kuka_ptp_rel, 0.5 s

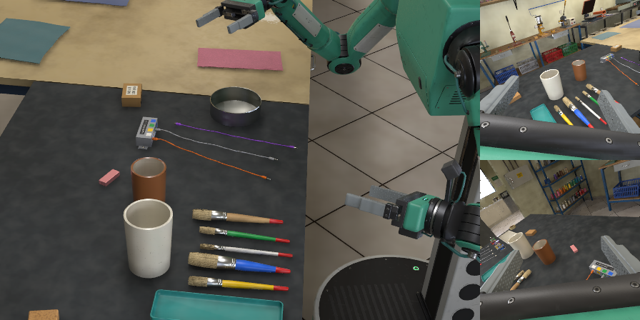R joints 16 29 -4 127 -124 53 4, 596 -195 1151, 77 62 -14, 59 -78 -23, 110. L joints -10 34 63 114 111 -85 112, 393 546 1175, 79 -60 -10, -59 -70 -41, 110. Torso joints 704. Camera 776 1639 2038, -11 -81 -58, -99 11 5

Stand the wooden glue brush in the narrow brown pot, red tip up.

R: PTP_REL {A1 -0.04, A2 0.13, A3 -0.14, A4 -0.07, A5 -0.01, A6 -0.23, A7 0.02}
L: PTP_REL {A1 -0.09, A2 -0.14, A3 -0.05, A4 0.01, A5 -0.02, A6 0.02, A7 -0.17}
SET_torso({t1 45.4})
